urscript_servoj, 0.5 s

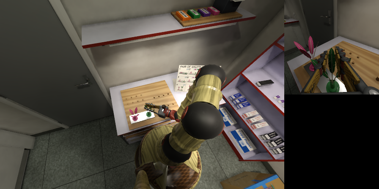R joints 49 16 70 104 92 72 -11, 397 -19 178, 71 64 -31, 67 -74 1, 21. Torso joints 380. Camera 39 164 1036, 49 -18 -85, -35 -94 0
servoj([0.8561, 0.2798, 1.2228, 1.8150, 1.6113, 1.2587, -0.1954])
rq_move(214)
set_torso([0.380])

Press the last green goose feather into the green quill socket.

servoj([0.8570, 0.2788, 1.2213, 1.8159, 1.6098, 1.2584, -0.1929])
rq_move(185)
